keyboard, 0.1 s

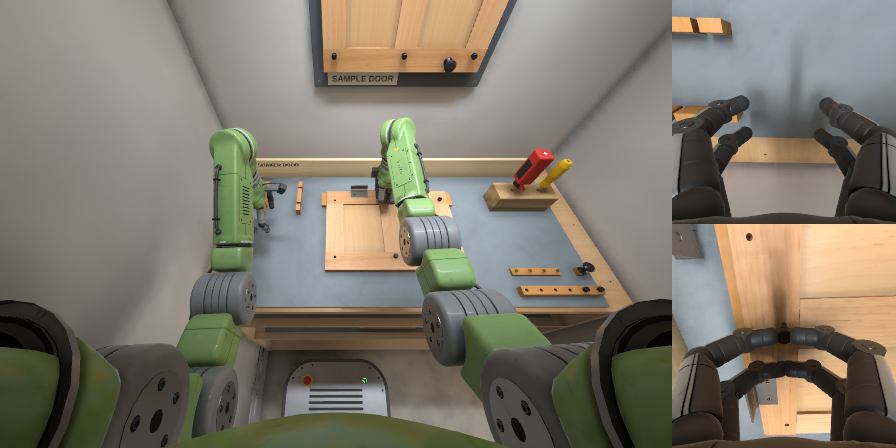R 161 660 551, 0 100 0, 0 0 -100, 7, tips 18 -11 129, 18 12 130, -18 6 129, -18 -5 129. L -217 602 429, 0 100 0, 0 0 -100, 69, tips 19 42 147, 18 -43 146, -18 -43 147, -18 42 146. Base. Head 0 56. Camera 705, 0 83 56, 100 0 0

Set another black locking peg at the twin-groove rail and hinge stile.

R> x7
